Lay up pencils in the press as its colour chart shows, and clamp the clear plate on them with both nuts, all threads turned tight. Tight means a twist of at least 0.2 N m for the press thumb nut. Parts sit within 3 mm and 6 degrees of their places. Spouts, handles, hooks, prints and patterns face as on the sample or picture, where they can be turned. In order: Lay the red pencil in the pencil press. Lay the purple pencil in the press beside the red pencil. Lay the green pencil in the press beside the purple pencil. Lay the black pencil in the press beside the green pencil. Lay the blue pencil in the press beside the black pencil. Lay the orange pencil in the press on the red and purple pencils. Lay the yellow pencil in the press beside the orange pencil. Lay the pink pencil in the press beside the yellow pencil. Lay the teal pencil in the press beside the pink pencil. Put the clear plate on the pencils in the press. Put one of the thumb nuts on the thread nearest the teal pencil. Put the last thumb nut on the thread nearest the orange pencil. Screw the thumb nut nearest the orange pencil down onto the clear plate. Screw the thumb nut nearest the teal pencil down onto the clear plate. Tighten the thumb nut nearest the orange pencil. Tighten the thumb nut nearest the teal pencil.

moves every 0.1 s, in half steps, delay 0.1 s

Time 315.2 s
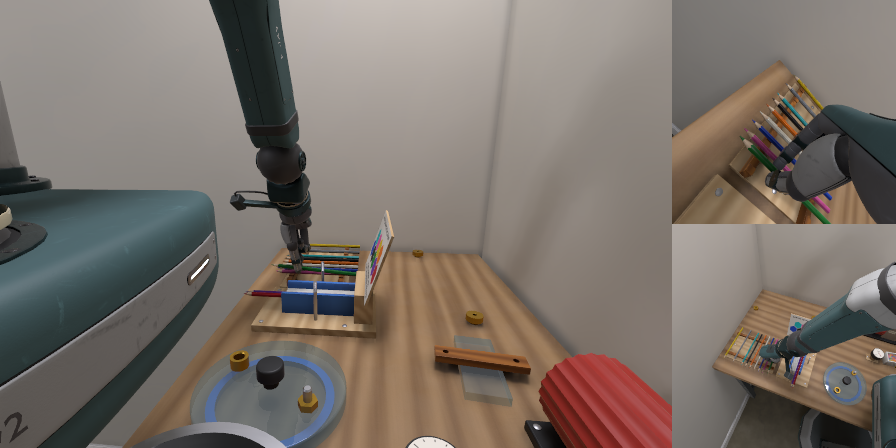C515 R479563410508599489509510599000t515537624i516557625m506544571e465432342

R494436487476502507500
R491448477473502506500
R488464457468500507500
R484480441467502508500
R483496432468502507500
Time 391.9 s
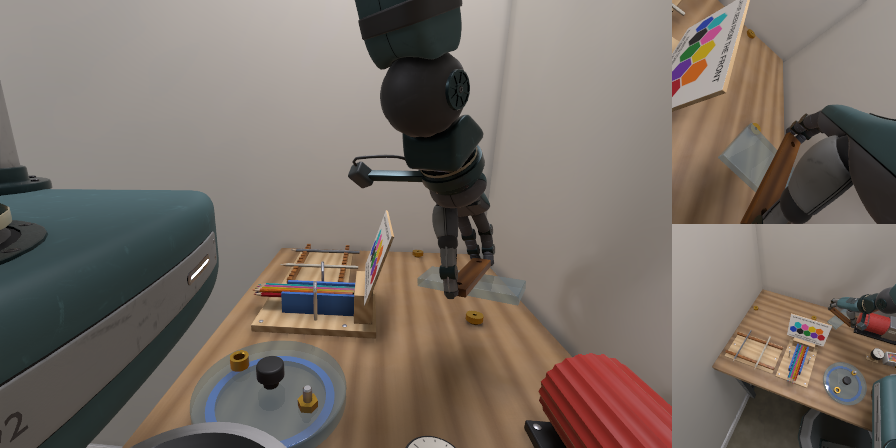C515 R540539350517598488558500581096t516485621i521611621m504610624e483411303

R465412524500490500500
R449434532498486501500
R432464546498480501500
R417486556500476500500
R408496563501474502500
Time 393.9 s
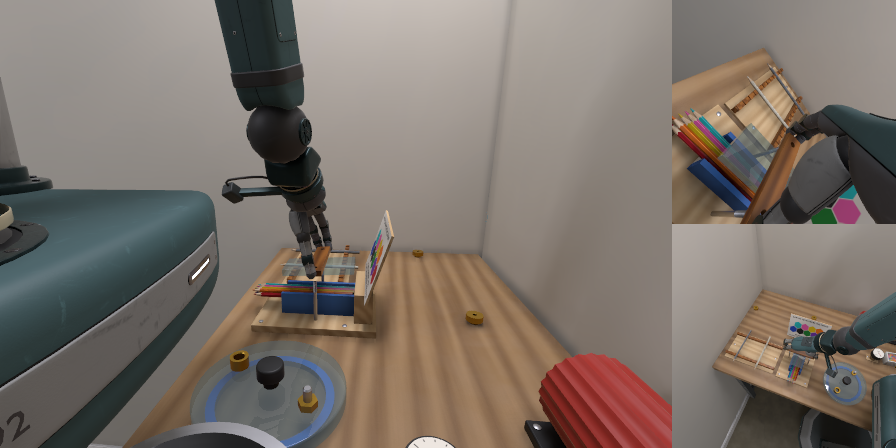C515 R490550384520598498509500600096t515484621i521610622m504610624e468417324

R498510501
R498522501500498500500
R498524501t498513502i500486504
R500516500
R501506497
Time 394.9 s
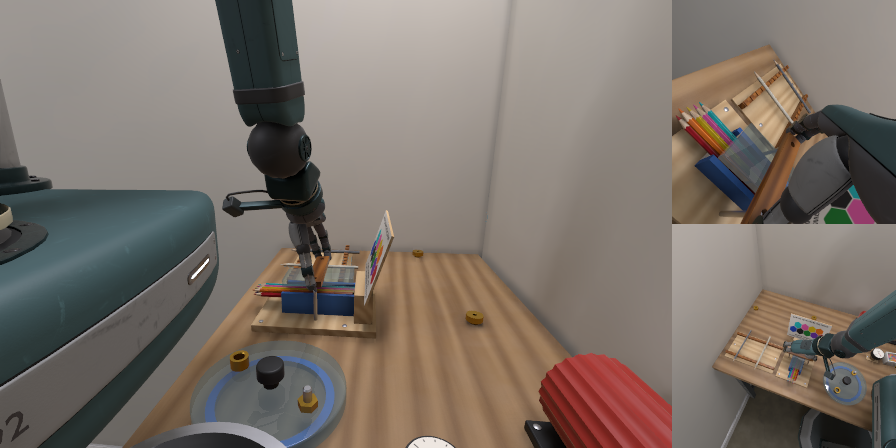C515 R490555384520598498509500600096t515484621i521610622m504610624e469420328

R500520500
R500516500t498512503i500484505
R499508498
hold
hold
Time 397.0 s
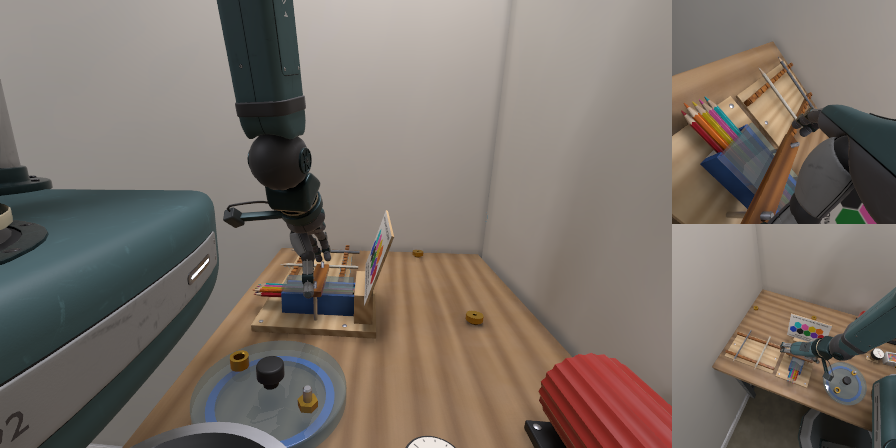C515 R490558384520598498509500600096t515471613i521623614m504623615e470422331

R501460497
R501450497
R500446500
R500458500
R500480500
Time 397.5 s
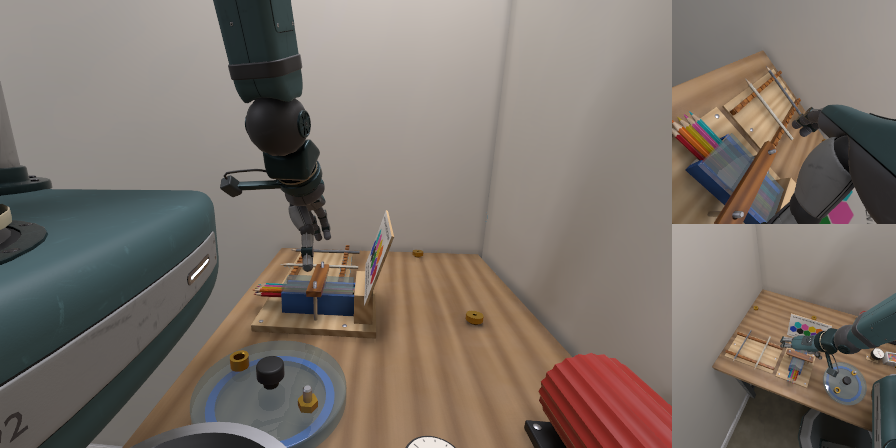C515 R489547384521598498509500600096t515471613i521623614m504623615e467415322

hold
hold
hold
Rt500501500i500499501
Rt500504503i500495504m500498502
Rt502509506i500489508m500492506
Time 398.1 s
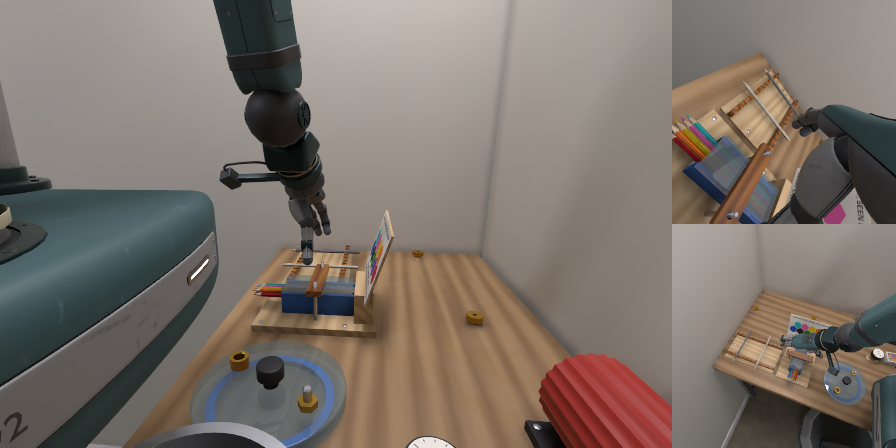C515 R489545384520598498509500600096t515471613i521622614m504623615e467414320

Rt500513508i500487508m500490507
Rt500513507i500488506m500489507
Rt501509504m500490505
Rt500505502
hold
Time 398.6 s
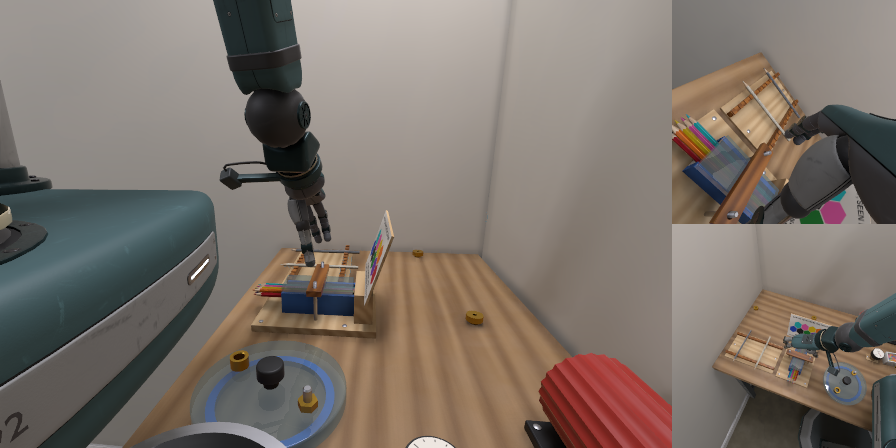C515 R489545384520598498509500600096t516487623i521607623m504608624e467414320

Ri500499501m500499501
R504498502500500500500t499505501i500493502m500494500
R520494523502506503500t499511501i500483501m500487500
R540488545506516505500t500515501i500485501m500488500
R556484564508522509500t500513500i500489500m500487500
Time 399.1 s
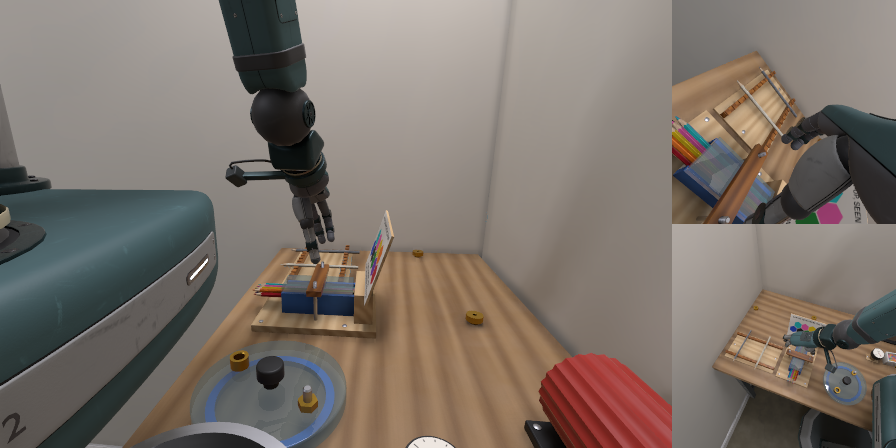C515 R492545387519598498512499599084t515496624i521594626m504597625e467414320

R563484571510524510500t500512500i500488500m500488500
R567484573511524509500t500512500i500488500m500488500
R567486573511522509500t500513500i500489500m500488500
R566490571511522509500t500503500i500499500m500499500
R566496571512524511500t500511499i500493499m500497500
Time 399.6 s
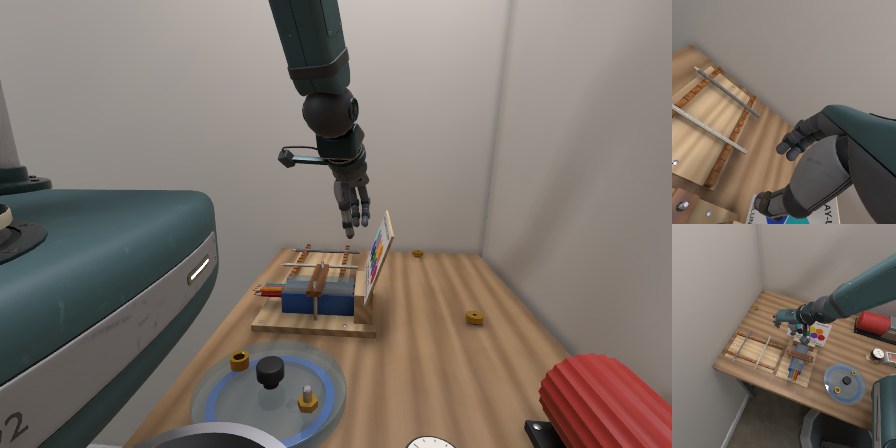C515 R508541406510599504533493594047t515515624i521577626m504579625e473420326

R566504571512524511500t500503500i500498500m500496500
R566514571512522511500m500495500
R563524568511520509500t500502500i500498500m500499500
R562534566512520511500t500499500i501500500m500499500
R561540565512520511500i500501500m500499500
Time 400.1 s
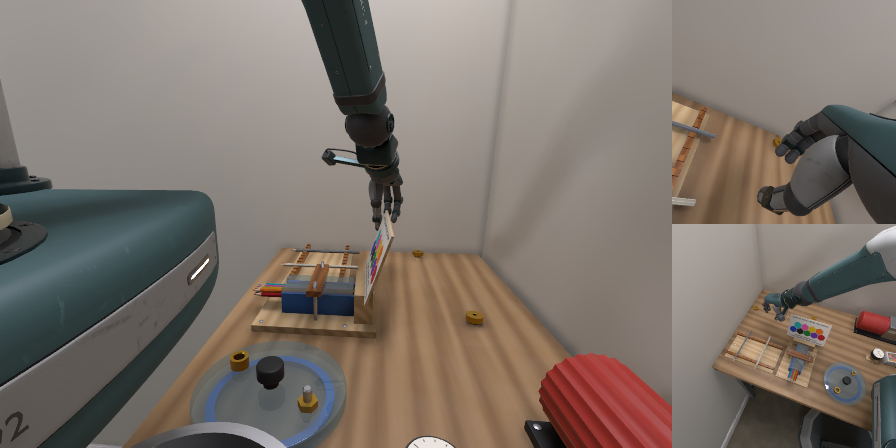C515 R525544426501599512552489585039t515520624i521573625m504576625e482432336

R561542565512520511500i500501500
R561544565512520511500
R560544566514518510500
R560544566514518510500
R558544564512518511500
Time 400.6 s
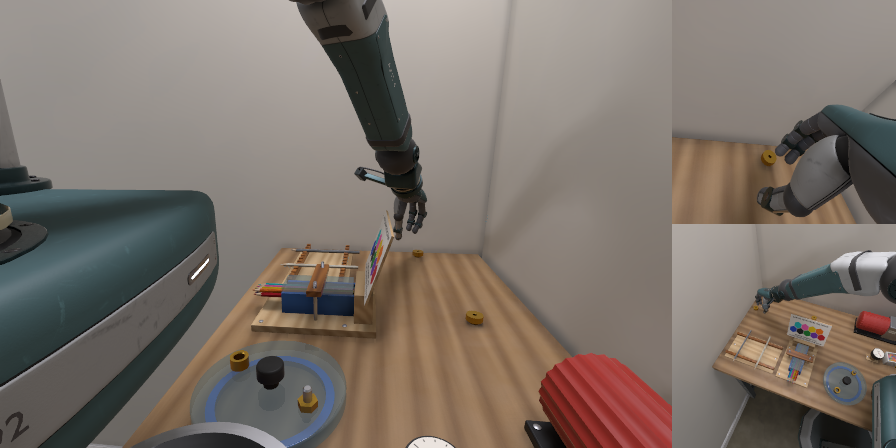C515 R540555444494597523568488572041t515519624i521574625m504575625e490455345

R553540556511516509500
R542532544510512508500
R524518525505508504500
hold
hold
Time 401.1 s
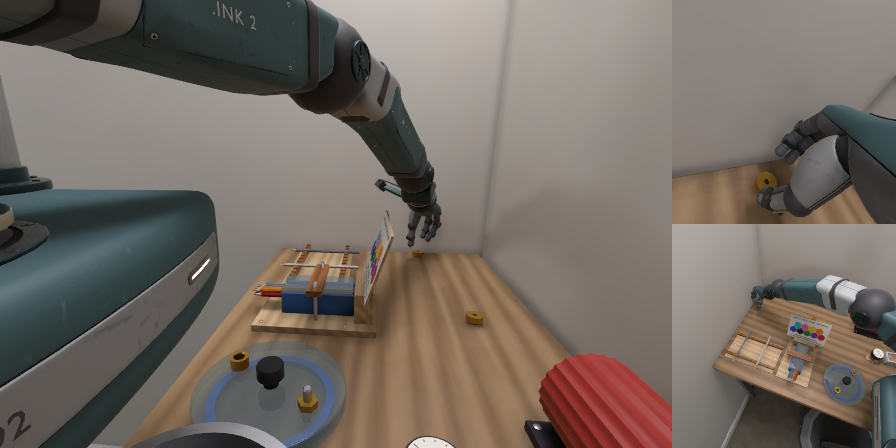C515 R551563455489595530576489564041t515519624i521574625m504575625e495482349

R500500500502500499500
hold
R499516503
R501530504
R499534503
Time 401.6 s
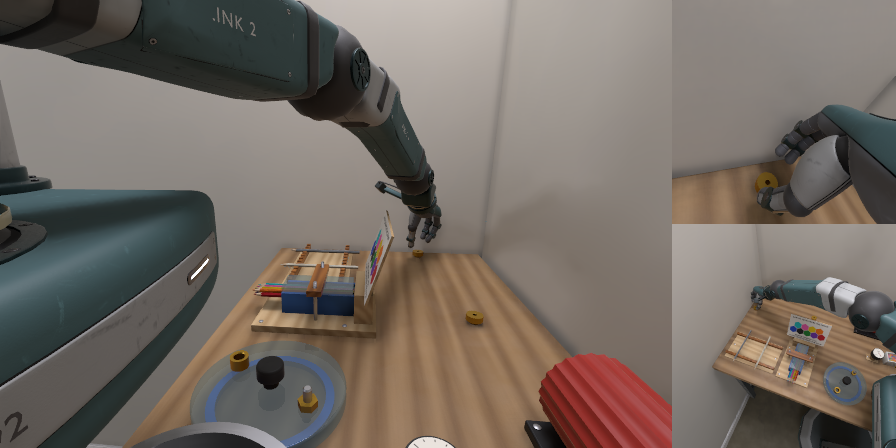C515 R551565456490595530576488564041t515519624i521574625m504575625e495483349

R499528503
R498522501
R500520500
R500514500
hold
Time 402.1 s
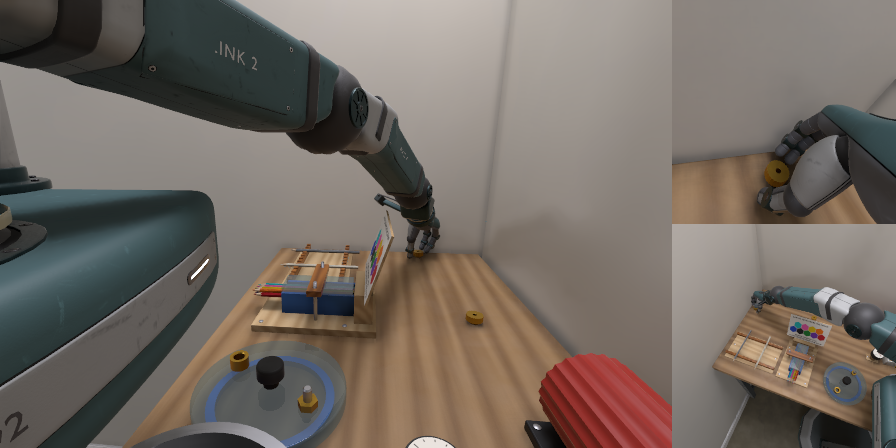C515 R551572456490595530576488564041t515518624i521574625m504575625e494493349

Rt500501500
hold
Rt500505500i500495500m500496500
Rm500495500
Ri500495500m500495500
Rt500504500i500495500m500495500
Rt500504500i500495500m500495500
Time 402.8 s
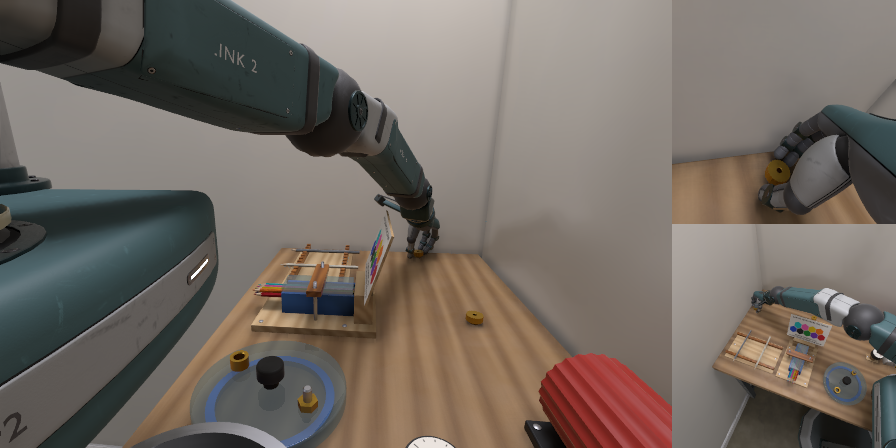C515 R550572456490595530576488564033t516522624i521570625m504570625e494494349

Rt499504500i500495500m500495500
R502502499t499505500i500495500m500495500
Rt499505500i500495500m500495500
Rt499505500i500495500m500495500
Rt500503499i500498499m500500499
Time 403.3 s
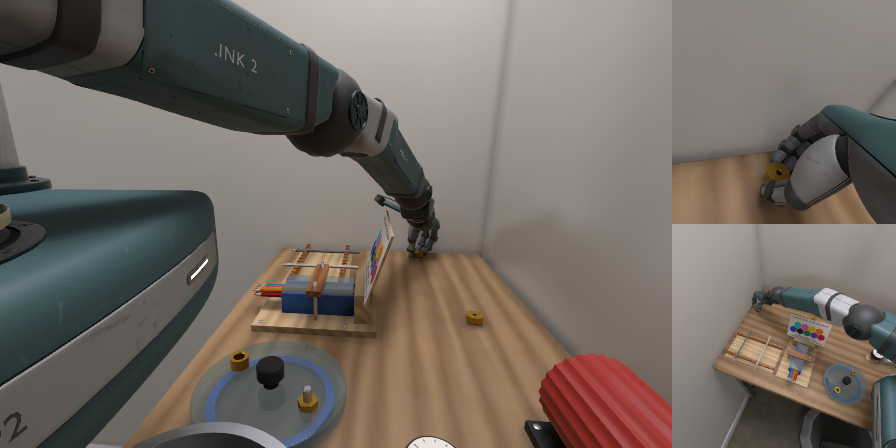C515 R551572456490595530576488564022t516526625i521563626m504563625e494494349

Rt500507498i500497498m500499499
Rt500511497i500494498m500498499
Rt500511497m500497499
Rt500511497i499493498
Rm500496499
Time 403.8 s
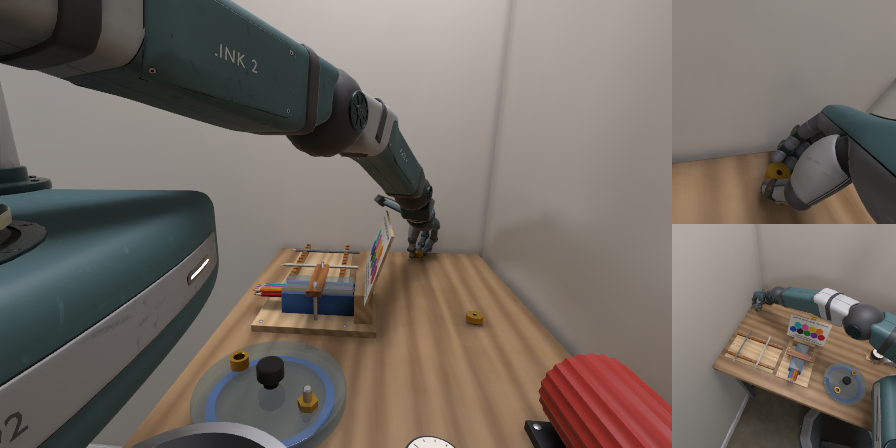C515 R551572456490595530576488564020t516528624i522562625m504563625e494494349

hold
hold
R499482498
R494464495
R479452480500498500500
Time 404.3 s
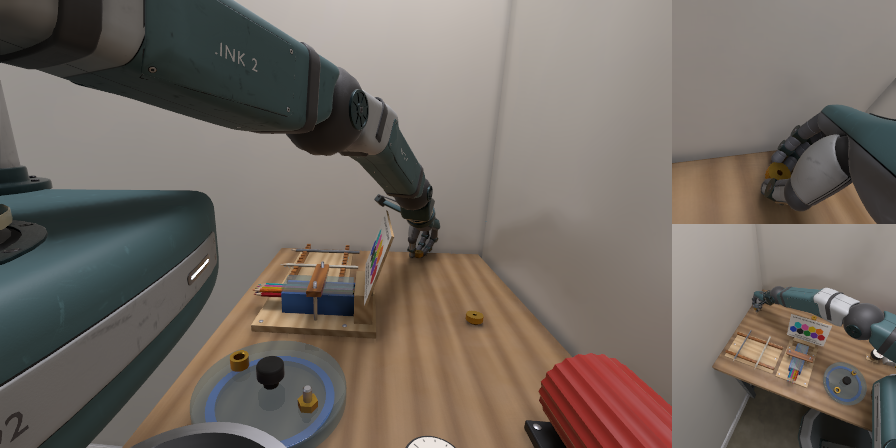C515 R551571456490595530576488564019t516528624i521562625m504563625e494492349

R461450461
R448446446500496500500
R442446436
R438446434497496499500
R436444435497496499500
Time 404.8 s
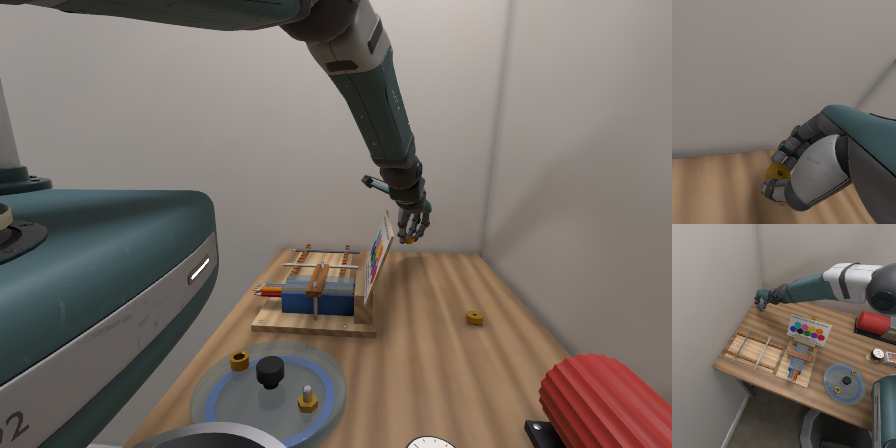C515 R541558446490595531575487565019t516528624i521562625m504563625e491460347

R434444436498496501500
R434446436498496501500
R436456435498494501500
R435468433
R431486431498494501500
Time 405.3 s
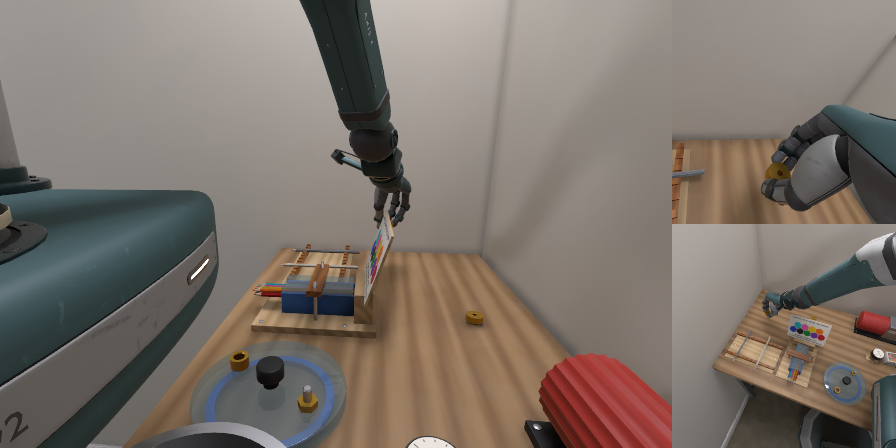C515 R524544428489595530572487568019t516528624i521562625m504563625e483435337

R427502429498494501500
R426512427498494501500
R426516427498494501500
R426516427500494500500
R430516429501494502500
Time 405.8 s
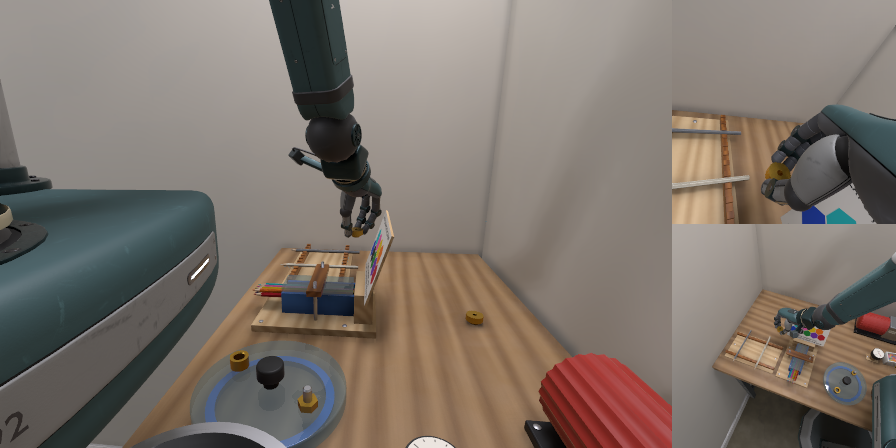C515 R505545408487595529569487571019t516528624i521562625m504563625e476424330

R439514440499494503500
R452510455t500510498m500495498
R473506475
R490502492500498500500
hold
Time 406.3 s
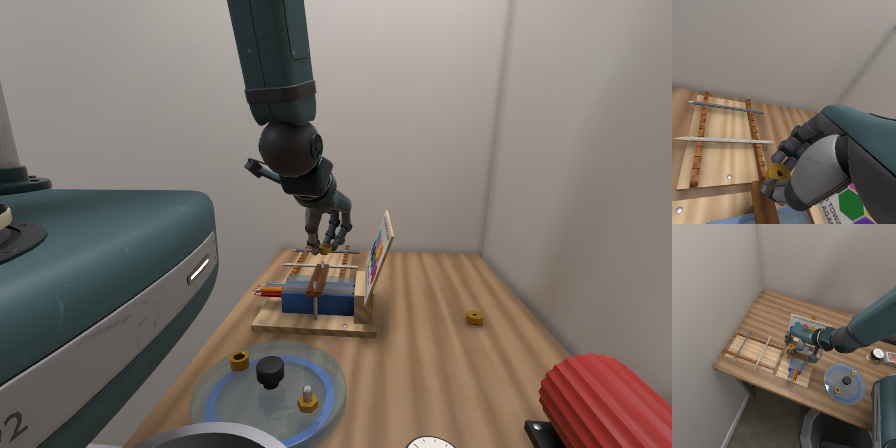C515 R492548394485595529566488574019t515527624i521562625m504563625e471420327

hold
R497512502
R496522505t500509498i500495499m500497498
R496522505t500508498i500496499
R499516503t500507498m501497499
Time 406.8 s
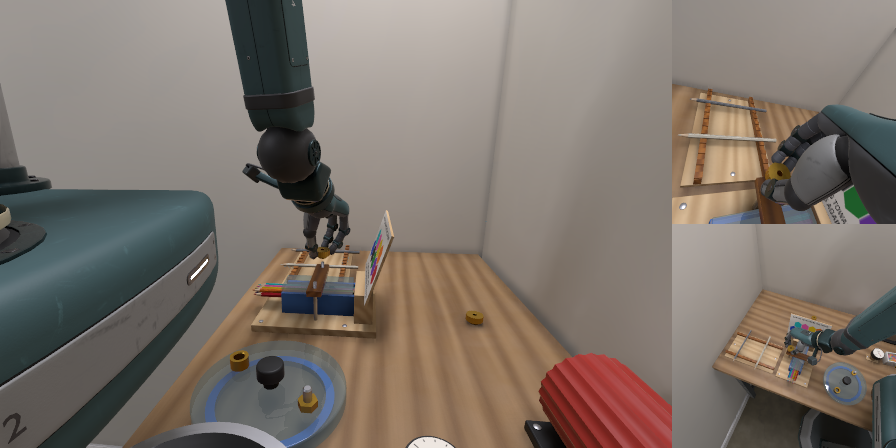C515 R491550395485595529566488574019t515527624i521561625m504563625e472422329

R500512500
R499512498
R500508500t501506499i500497499m500497499
hold
R499502498
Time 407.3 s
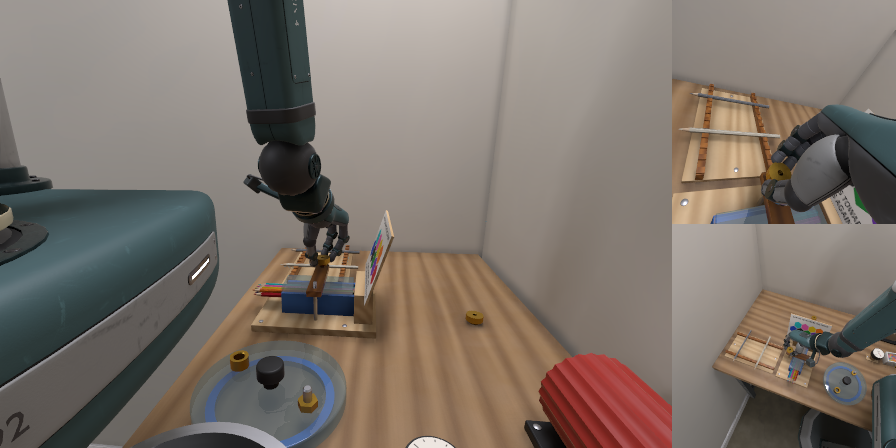C515 R491553395485595529566488575020t515527624i521562625m504563625e473424332

hold
R500502500501502502500
R499502498506506505500
R501502497511512509500
R502502496513516513500
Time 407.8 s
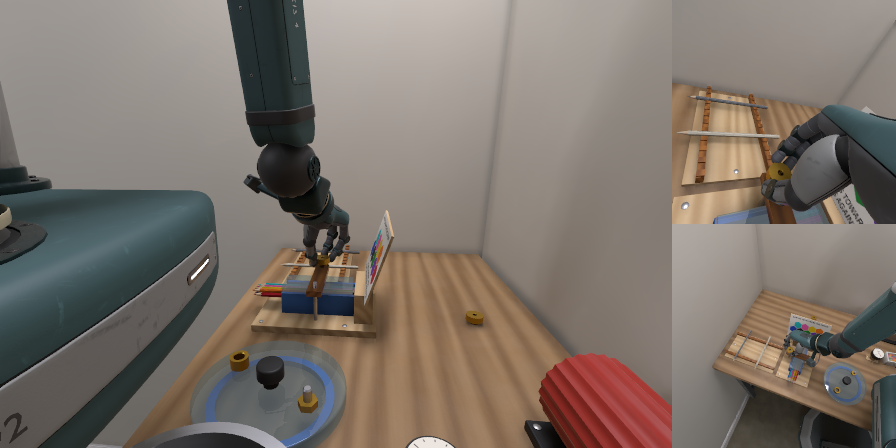C515 R491553395484593532568487572020t515528624i521562625m504564625e473425332

R501502494515518514500
R501502494517518515500
R503502493517518515500
R502502496516516513500
R502502496511512509500
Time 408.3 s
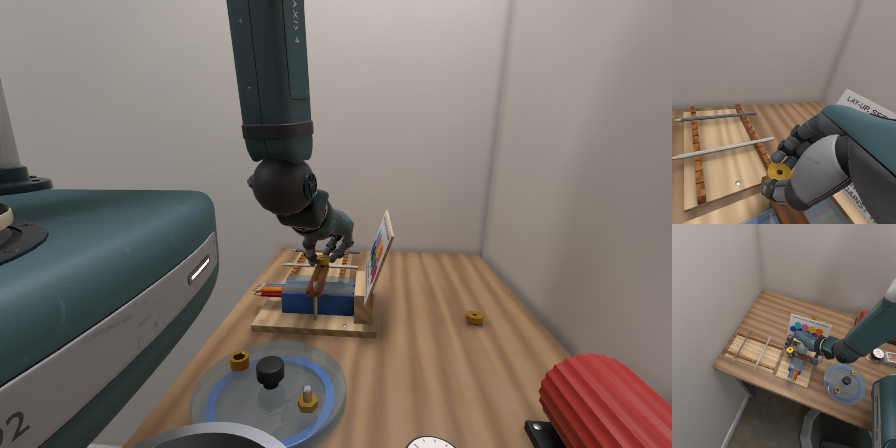C515 R491553395479585548580487559020t515528624i521562625m504564625e475427334

R501500497506506505500
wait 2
Rt501504499i499497499m500497499
Rt500501500i500499500m500499500
Rt500499500i500501500m500501500
Rt500497500i500503500m500503500
Rt500495500i500505500m500505500
Rt500490500i500514500m500512500
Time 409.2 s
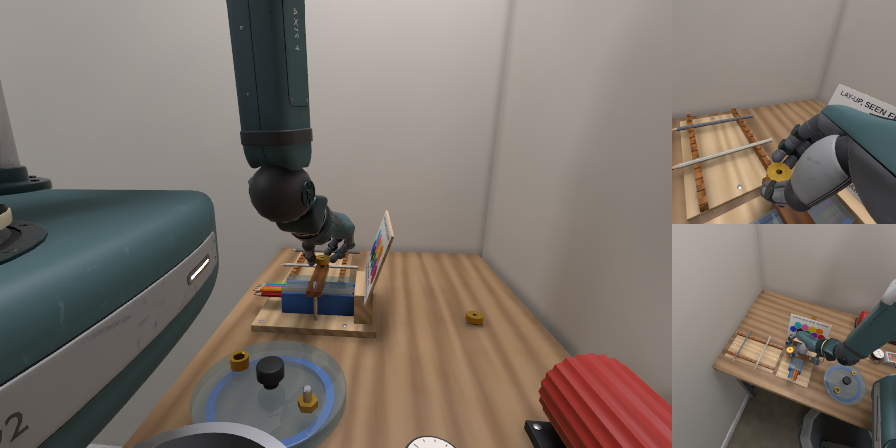C515 R491553395478582552583488555025t515525624i521565625m504566625e475429335

Rt500493500i500511500m500510500
Rm500506500
hold
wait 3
R502498499
R502490499
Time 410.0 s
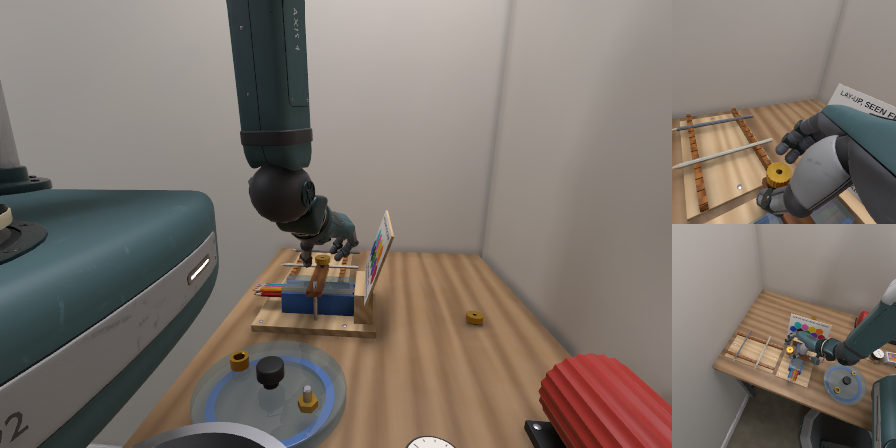C515 R492553395478582552583488555044t515517624i521576625m504576625e475429335

R500478500
R500464500
R499458498
R499470498
hold
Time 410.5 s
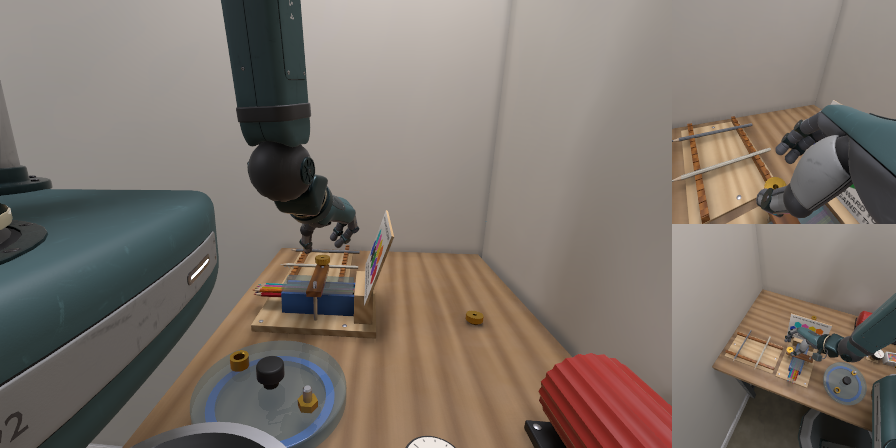C515 R492546395478582552583488555044t515517624i521576625m504576625e473423330

hold
hold
R524472496493500497500t500499500i500501500m500501500
R548442489487502492500
R564422480483502490500
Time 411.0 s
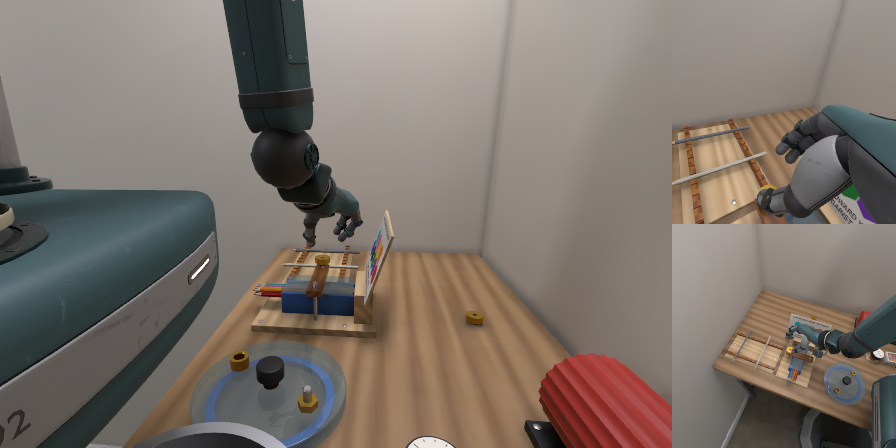C515 R495542394479584550583488555044t515517624i521577625m504577625e473420327

R570420479480500489500
R579428480478500489500
R587442479477498487500
R597464475475498488500
R603484473473496489500
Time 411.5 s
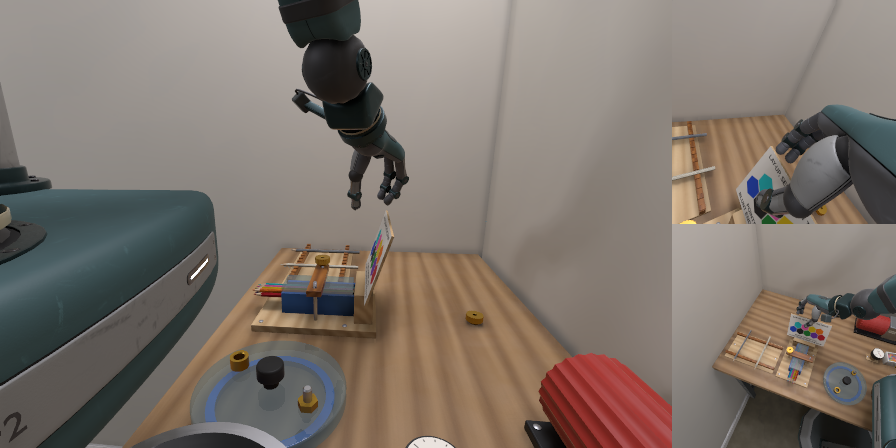C515 R515524388488594533581490557045t515517624i521577625m504577625e470409308

R605504472473494489500
R598522474476492490500
R583550477482494491500
R569574480485496493500
R560592481489496495500
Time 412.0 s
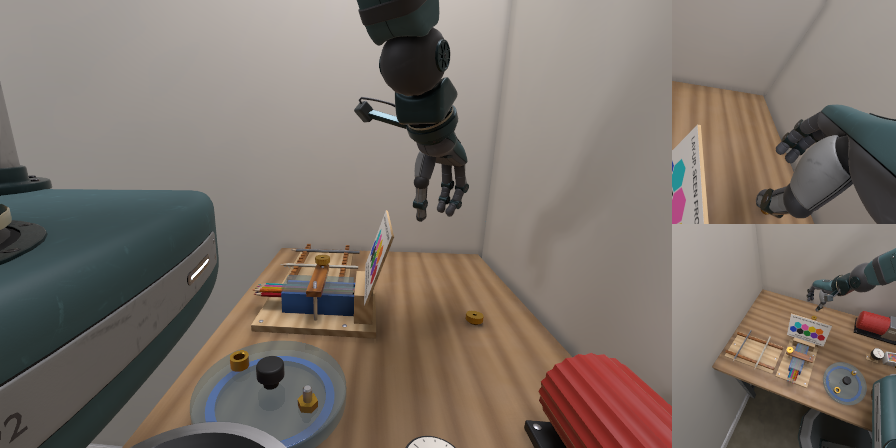C515 R539531382495599512578496563045t515517624i521577625m504577625e480413310

R555598484489496495500
R550600485489496495500
R549598486492496496500
R541586486492498496500
R533566487495498496500
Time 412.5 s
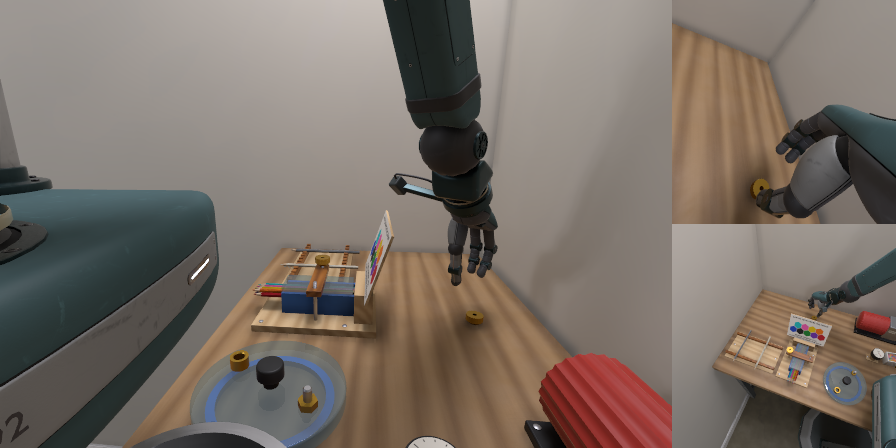C515 R553556378499600502575500566045t515517624i521577625m504577625e497429321

R519536492
hold
hold
hold
hold
hold
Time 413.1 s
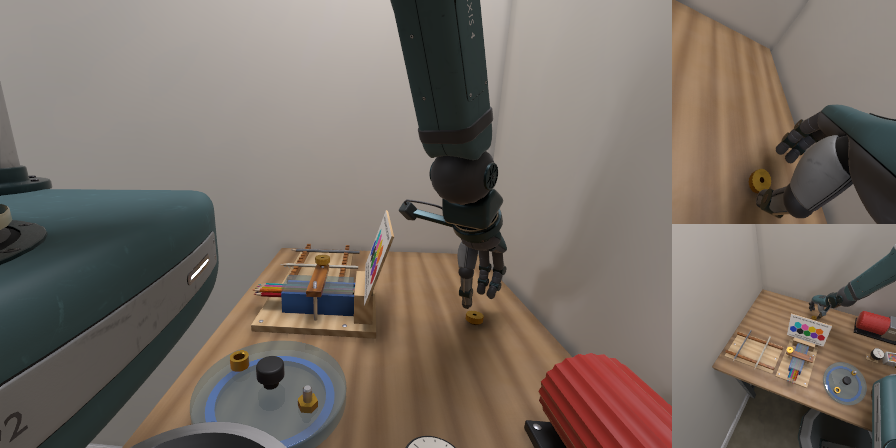C515 R556563377500600500575500566045t515517624i521577625m504577625e502436323

R499516498
R499534498
R500536500
R500528500
R499524498
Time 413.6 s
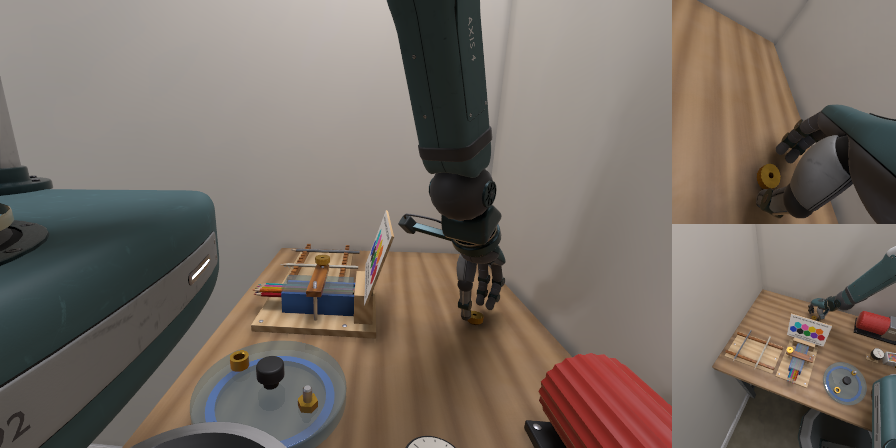C515 R556569377500600500575500566045t515517624i521577625m504577625e504439325

R499522498
R500514500
hold
hold
Rt500505500i500495500m500495500
hold
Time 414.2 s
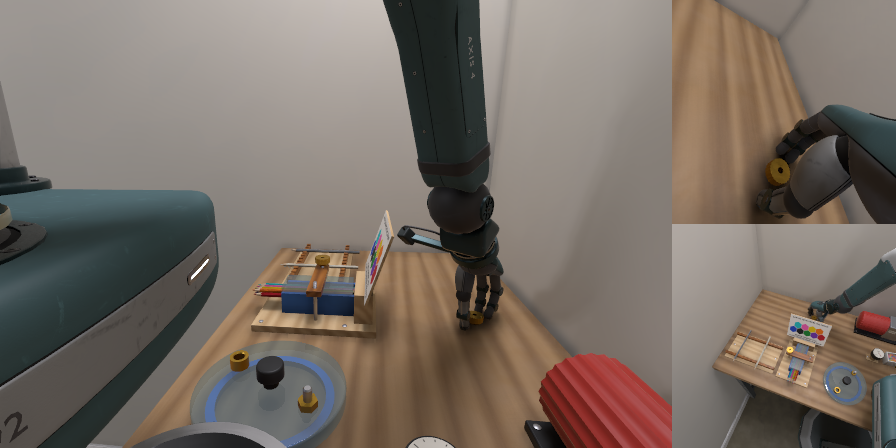C515 R556573376500600500575500566045t515516624i521577625m504577625e505443326

Rt500505500i500495500m500495500
Rt500505500i500495500m500495500
Ri500495500m500495500
Rt500505500i500495500m500495500
Rt500505500i500495500m500495500
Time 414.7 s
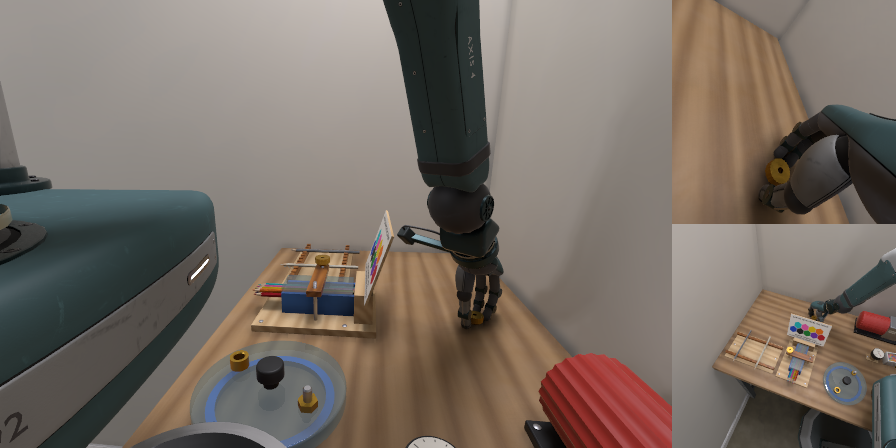C515 R556573376500600500575500566031t515522625i521569625m504569625e505443326

Rt500505500i500495500m500495500
Rt500505500i500494500m500495500
Rt500506500i500494500m500495500
Rt500503499i500498499m500499499
Rt501508498i499497499m500499499
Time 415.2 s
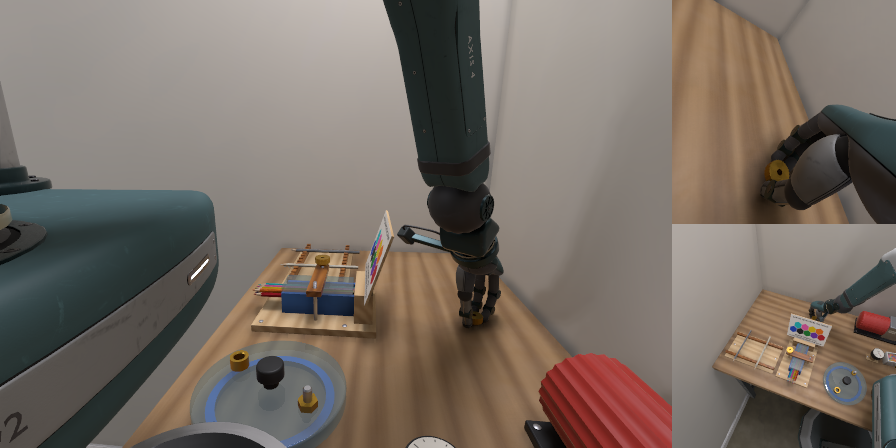C515 R556572376500600500575500566021t515526625i521563626m504562626e505443326

Rt501512497i499495498m500498499
Rt501512497i499494498m500497499
Rt501512497i500492497m500495498
Rt501510498i500493498
Rt501508498i500494499m500496499
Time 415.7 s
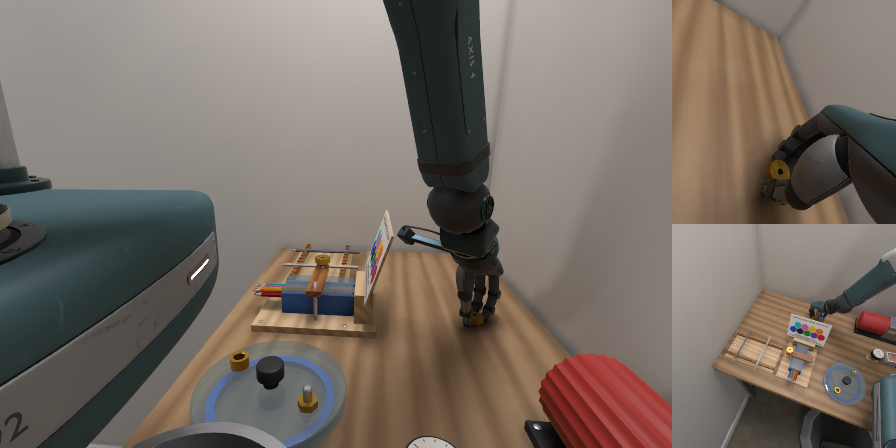C515 R556573376500600500575500566020t515528624i521563625m504563625e505443326

hold
hold
R500480500
R497458499
R492436498500498500500
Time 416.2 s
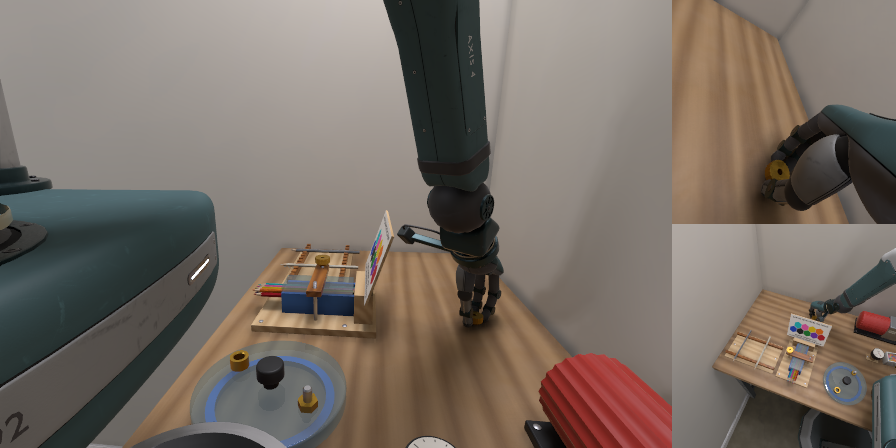C515 R556571376500600500575500566020t515527624i521562626m504562626e505442325

R484420499
R481406501498496501500
R478398500498496501500t501511498i499493498
R477396499500496500500t501512497
R476394497500496500500i499492497m501496498
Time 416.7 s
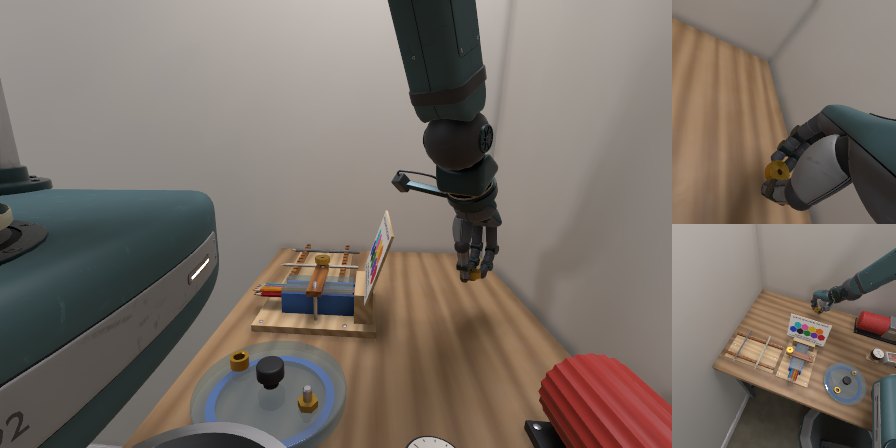C515 R552550376500600500573500568020t515527624i521562626m504562626e495426318

R474396498500496500500
R470402499498496501500
R454424500498492501500i500493498
R436448498497488499500
R416472497499486498500
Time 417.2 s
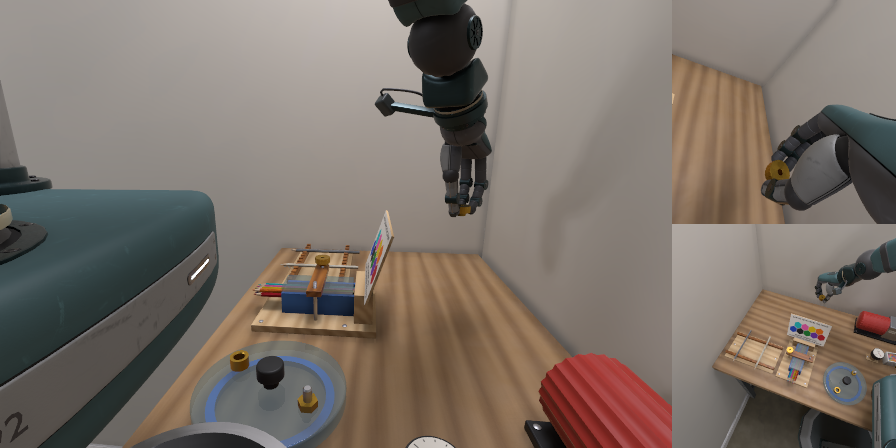C515 R544524376501600500570500572019t515527625i521562625m504562625e481411307

R400488498500482500500
R391498497498482501500
R391504497498480501500
R397518498500482500500
R407536498501484502500
